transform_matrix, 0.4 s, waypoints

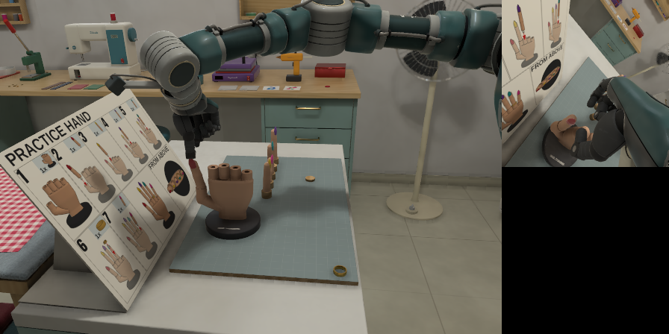R 641 -52 988, -11 -1 -99, 12 -99 0, 22, tips 17 21 107, 17 73 108, 6 43 74, -10 41 66, -22 39 59. Base. Camera 417 657 1290, 15 -90 -42, -99 -15 -3
matrix: 0.987 0.115 -0.110 0.641 0.114 -0.993 -0.015 -0.052 -0.111 0.002 -0.994 0.988; gripper: 0.022; thumb: 0.017 0.021 0.107; index: 0.017 0.073 0.108; middle: 0.006 0.043 0.074; ring: -0.010 0.041 0.066; little: -0.022 0.039 0.059
base: 0.000 0.000 0.000

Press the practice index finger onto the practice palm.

matrix: 0.878 0.472 -0.080 0.618 0.469 -0.882 -0.051 -0.076 -0.095 0.007 -0.995 0.993; gripper: 0.023; middle: 0.006 0.044 0.073; ring: -0.010 0.040 0.065; little: -0.021 0.039 0.060
